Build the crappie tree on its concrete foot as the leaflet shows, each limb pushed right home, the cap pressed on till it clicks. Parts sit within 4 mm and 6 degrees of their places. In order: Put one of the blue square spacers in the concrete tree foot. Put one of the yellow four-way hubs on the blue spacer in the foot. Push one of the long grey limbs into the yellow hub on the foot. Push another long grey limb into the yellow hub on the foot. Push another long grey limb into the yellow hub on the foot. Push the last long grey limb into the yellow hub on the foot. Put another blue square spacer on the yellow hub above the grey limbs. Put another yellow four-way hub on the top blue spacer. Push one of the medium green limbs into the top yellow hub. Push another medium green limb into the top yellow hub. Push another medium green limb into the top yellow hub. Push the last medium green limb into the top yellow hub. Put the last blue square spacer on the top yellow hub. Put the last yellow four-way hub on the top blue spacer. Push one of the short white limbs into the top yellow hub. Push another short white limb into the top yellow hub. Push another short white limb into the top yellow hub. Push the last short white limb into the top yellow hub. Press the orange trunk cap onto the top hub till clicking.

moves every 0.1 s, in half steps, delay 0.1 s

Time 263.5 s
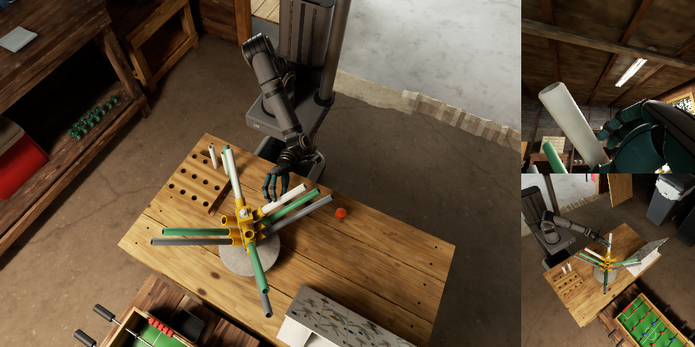C560 R505709349495531405433429480033t508513606i519558605m503560606e492676460

Rt499502499i499505500m501503500
Rt500507500i499502501
Rt501507500
hold
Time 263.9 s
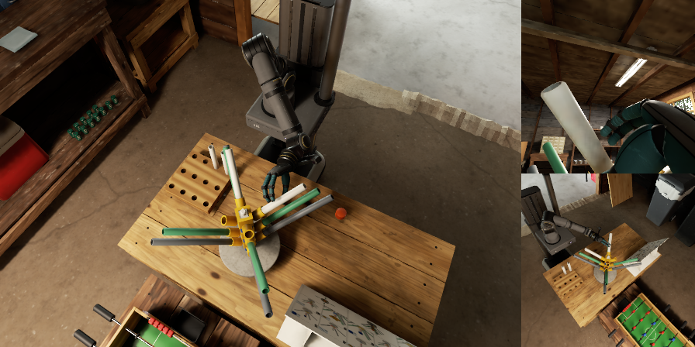C560 R505709349495531405433429480042t507510604i519565605m503564606e492676460

hold
Ri499500500
Rt500501500
hold
R497498504
R499492523
R497482545
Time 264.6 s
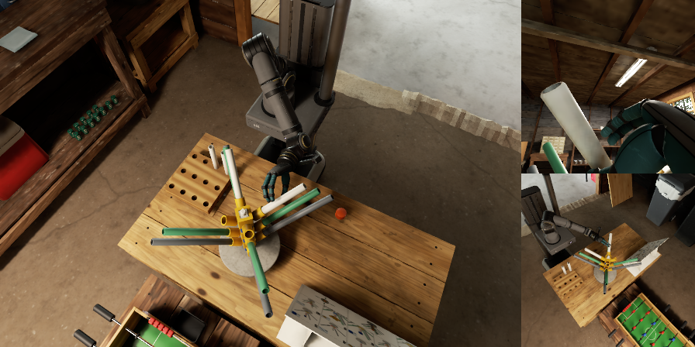C560 R505709350495531405433429480037t508515604i518565605m504564606e492676460

R486468558495500496500
R468458558490500494500
R444448557483500489500
R424442557479498486500
